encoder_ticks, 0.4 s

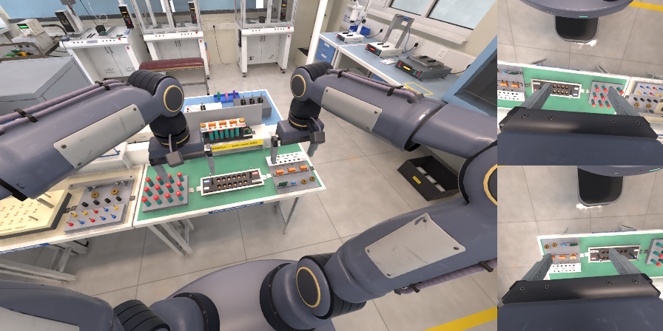R joints 4 3 16 98 -20 84 15, 378 -240 300, 0 0 -100, 0 100 0, 110. L joints -38 15 -1 91 -16 86 39, 373 62 316, 0 0 -100, 0 100 0, 110. Torso joints 537. Base. Head -14 50. Camera 48 -21 697, 63 -16 -76, -24 -97 0
2089,2079,2226,3160,1816,3008,2219,110,1614,2223,2031,3087,1871,3023,2497,110,537,0,0,2048,1887,2613

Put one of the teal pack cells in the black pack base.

2086,2073,2229,3165,1816,3009,2224,110,1614,2216,2031,3093,1870,3023,2498,110,537,46,-45,2024,1887,2613
